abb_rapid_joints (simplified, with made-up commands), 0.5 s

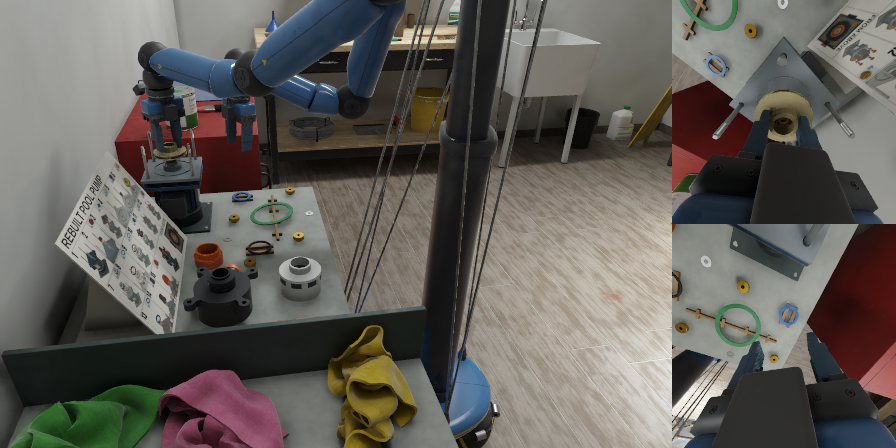R joints -5 8 106 1 -110 -46, 490 -174 193, 8 2 -100, 78 -63 5, 63. L joints -25 48 47 0 -95 166, 638 -45 228, 0 0 -100, 63 77 0, 39. Torso joints 768. Base. Camera 49 1148 724, 10 -86 -50, -99 -12 1
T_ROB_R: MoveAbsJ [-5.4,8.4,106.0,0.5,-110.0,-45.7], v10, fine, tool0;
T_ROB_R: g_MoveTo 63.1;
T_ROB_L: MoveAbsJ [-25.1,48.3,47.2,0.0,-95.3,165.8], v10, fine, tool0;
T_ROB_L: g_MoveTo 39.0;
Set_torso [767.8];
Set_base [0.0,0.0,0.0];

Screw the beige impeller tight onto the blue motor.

T_ROB_R: MoveAbsJ [-5.4,8.4,106.1,0.6,-110.0,-45.7], v10, fine, tool0;
T_ROB_L: MoveAbsJ [-25.1,48.4,47.2,0.1,-95.5,115.7], v10, fine, tool0;
T_ROB_L: g_MoveTo 31.0;
Set_base [0.0,-0.1,0.0];
